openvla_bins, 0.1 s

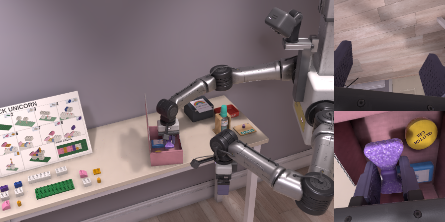R 9 135 1987, 4 83 55, -99 9 -6, 28. L 198 250 1551, 4 84 55, 7 -55 83, 94. Base. Camera 1281, -4 -84 -55

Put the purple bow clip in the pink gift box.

129 136 133 128 128 128 62 128 128 128 128 128 128 255 128 128 128
